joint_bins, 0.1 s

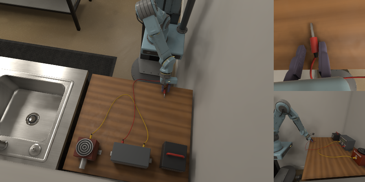R joints 23 37 45 133 59 -41 138, 537 92 17, 63 6 -77, 10 -100 0, 27. Torso joints 492. Base. Camera 1098 -10 1129, -42 -5 -90, -17 98 2

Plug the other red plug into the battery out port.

128 128 128 128 128 128 128 2 128 128 128 128
